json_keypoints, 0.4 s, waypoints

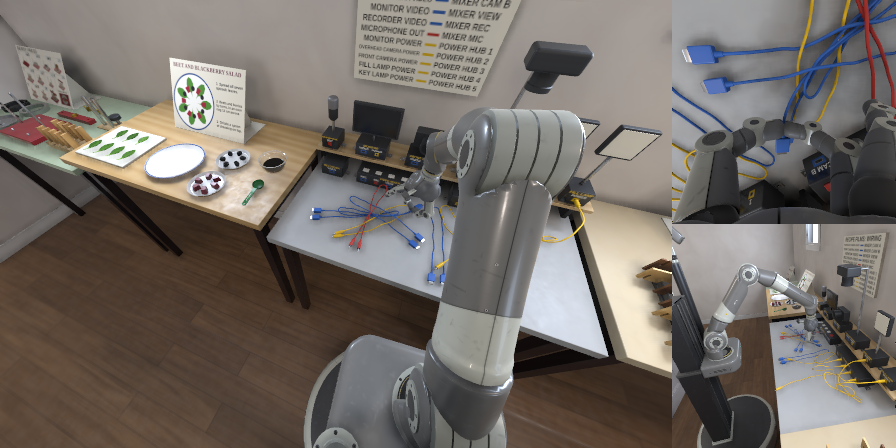R 649 64 45, 5 6 -100, 67 74 7, 0, tips 0 -11 158, 30 108 170, 0 8 160, -30 107 169. Base. Head 16 52. Camera 12 177 700, 59 17 -79, 28 -96 0
{"arm": {"points": [643.3, 56.9, 164.9, 642.3, 56.2, 44.5, 655.6, 71.0, 46.0], "thumb": [0.0, -11.1, 158.2], "index": [30.3, 107.7, 169.5], "middle": [0.0, 8.0, 159.7], "ring": [-30.3, 107.4, 169.5]}, "base": [0.0, 0.0, 0.000], "head": [0.281, 0.906]}

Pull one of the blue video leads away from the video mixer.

{"arm": {"points": [612.4, 71.1, 168.3, 613.5, 71.8, 47.9, 630.7, 81.8, 49.7], "thumb": [0.0, 1.0, 150.2], "index": [30.3, 105.7, 170.5], "middle": [0.0, -11.0, 147.7], "ring": [-30.3, 107.0, 169.9]}, "base": [0.1, 0.0, 0.000], "head": [0.282, 0.906]}
